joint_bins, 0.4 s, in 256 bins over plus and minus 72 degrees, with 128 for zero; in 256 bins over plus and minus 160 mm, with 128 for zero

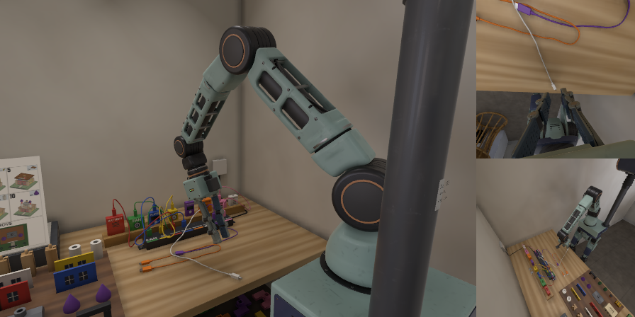R joints -19 40 -12 98 3 65 -13, 439 50 123, -36 -15 -92, 33 -94 2, 28. Torso joints 433. Camera -192 448 518, 78 -58 -22, -59 -80 0

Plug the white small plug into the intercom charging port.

127 134 129 125 127 131 128 52 128
